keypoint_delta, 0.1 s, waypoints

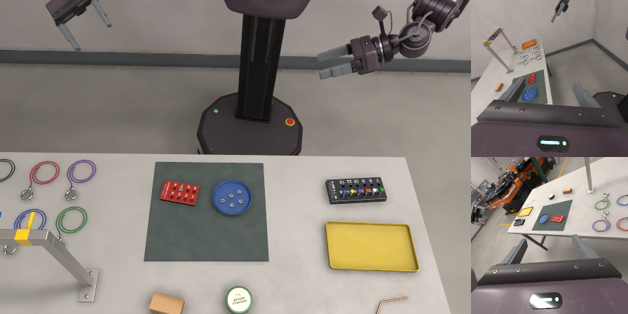R -348 700 830, 57 46 -69, -81 44 -38, 93. L 242 679 718, -92 40 0, 15 35 92, 97. Camera 993, 3 84 55, 100 -4 0

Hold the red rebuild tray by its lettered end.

R536506433492504497505497503 L430525482493488406529545529
